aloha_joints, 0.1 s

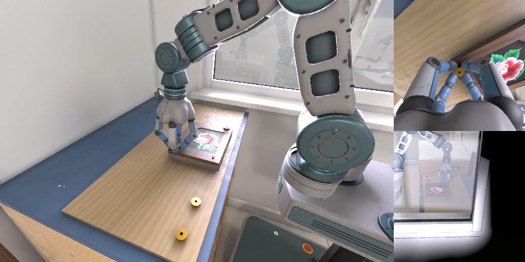R joints -65 63 16 109 0 55 157, 492 162 62, 0 0 -100, -91 -41 0, 22, tips 0 -20 157, 20 0 157, 0 21 156, -20 0 156. Torso joints 528. Base. Camera 216 545 393, 40 -76 -51, -87 -49 4
[-1.139, 1.106, 0.288, 1.903, 0.004, 0.953, 2.748, 0.13, 0.000, -0.020, 0.157, 0.020, 0.000, 0.157, 0.000, 0.021, 0.156, -0.020, 0.000, 0.156, 0.528, 0.000, 0.000, 0.000]

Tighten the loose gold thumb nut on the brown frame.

[-1.137, 1.104, 0.286, 1.902, 0.004, 0.955, 2.740, 0.04, 0.000, -0.019, 0.156, 0.018, 0.000, 0.156, 0.000, 0.019, 0.155, -0.018, 0.000, 0.155, 0.528, 0.000, 0.000, 0.000]
